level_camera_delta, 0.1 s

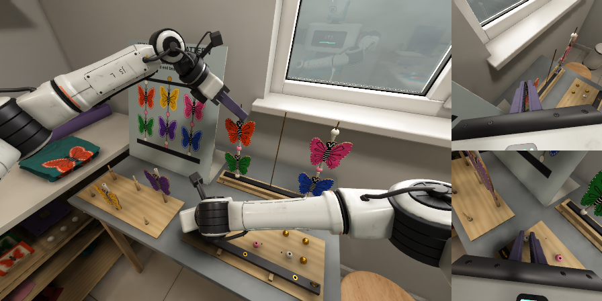R -75 507 348, -22 79 58, 94 0 35, 16. L 46 245 500, 64 71 28, 40 0 -92, 8. Base. Camera 1252, 0 60 80, 100 0 0

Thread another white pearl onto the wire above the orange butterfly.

R500500500500500500485 L500500500500500500515 B500500500
